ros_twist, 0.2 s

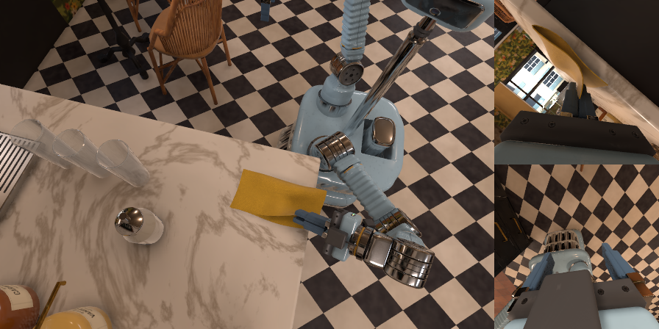R 424 -202 890, 0 0 -100, 0 -100 0, 94. L 181 549 961, 88 -24 -40, 0 86 -51, 6. Camera 275 695 1581, 9 -36 -93, -97 -25 0

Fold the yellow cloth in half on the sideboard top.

right_twist: {linear: {x: 0.000, y: 0.000, z: 0.000}, angular: {x: 0.00, y: 0.00, z: 0.00}}
right_gripper: {position: 0.094}
left_twist: {linear: {x: 0.000, y: 0.000, z: 0.000}, angular: {x: 0.00, y: 0.00, z: 0.00}}
left_gripper: {position: 0.020}
